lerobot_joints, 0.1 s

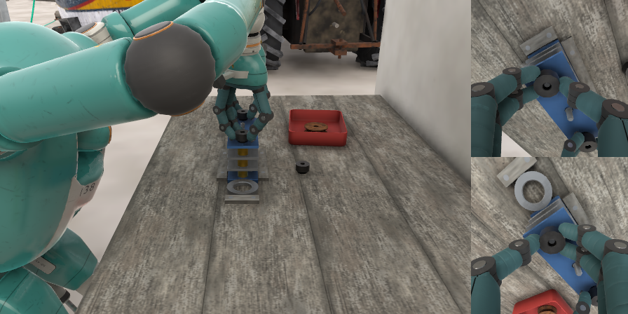R joints 129 54 -70 106 108 -96 -66, 453 -49 99, 0 4 -100, -85 52 2, 17, tips 0 -17 145, 12 17 146, -12 17 146. L joints 139 60 -84 108 -65 87 46, 451 71 98, -1 -4 -100, 85 -52 1, 17, tips 0 17 145, 12 -18 146, -12 -17 146. Torso joints 341. Base. Camera 476 -784 385, -5 91 -42, 100 4 -2
{"right_j1.pos": 128.6, "right_j2.pos": 54.3, "right_j3.pos": -69.5, "right_j4.pos": 106.0, "right_j5.pos": 108.0, "right_j6.pos": -95.8, "right_j7.pos": -66.1, "right_grip.pos": 13, "right_thumb_x.pos": 0.0, "right_thumb_y.pos": -16.6, "right_thumb_z.pos": 144.5, "right_index_x.pos": 11.5, "right_index_y.pos": 17.3, "right_index_z.pos": 146.2, "right_middle_x.pos": -11.5, "right_middle_y.pos": 17.3, "right_middle_z.pos": 146.3, "left_j1.pos": 138.6, "left_j2.pos": 60.2, "left_j3.pos": -83.9, "left_j4.pos": 108.1, "left_j5.pos": -65.2, "left_j6.pos": 87.1, "left_j7.pos": 45.9, "left_grip.pos": 13, "left_thumb_x.pos": 0.0, "left_thumb_y.pos": 16.6, "left_thumb_z.pos": 145.3, "left_index_x.pos": 11.5, "left_index_y.pos": -17.6, "left_index_z.pos": 146.3, "left_middle_x.pos": -11.5, "left_middle_y.pos": -17.0, "left_middle_z.pos": 146.1, "t1.pos": 341.3, "forward.pos": 0.0, "left.pos": 0.0, "turn_left.pos": 0.0}

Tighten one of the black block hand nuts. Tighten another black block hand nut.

{"right_j1.pos": 131.0, "right_j2.pos": 55.0, "right_j3.pos": -72.7, "right_j4.pos": 105.9, "right_j5.pos": 109.7, "right_j6.pos": -93.8, "right_j7.pos": -36.9, "right_grip.pos": 2, "right_thumb_x.pos": 0.0, "right_thumb_y.pos": -2.9, "right_thumb_z.pos": 138.8, "right_index_x.pos": 11.5, "right_index_y.pos": 5.3, "right_index_z.pos": 142.2, "right_middle_x.pos": -11.5, "right_middle_y.pos": 5.3, "right_middle_z.pos": 142.3, "left_j1.pos": 136.1, "left_j2.pos": 60.0, "left_j3.pos": -80.3, "left_j4.pos": 108.4, "left_j5.pos": -66.7, "left_j6.pos": 88.9, "left_j7.pos": 17.1, "left_grip.pos": 2, "left_thumb_x.pos": 0.0, "left_thumb_y.pos": 1.9, "left_thumb_z.pos": 138.8, "left_index_x.pos": 11.5, "left_index_y.pos": -4.7, "left_index_z.pos": 141.8, "left_middle_x.pos": -11.5, "left_middle_y.pos": -5.6, "left_middle_z.pos": 142.2, "t1.pos": 341.7, "forward.pos": 0.1, "left.pos": 0.0, "turn_left.pos": 0.0}
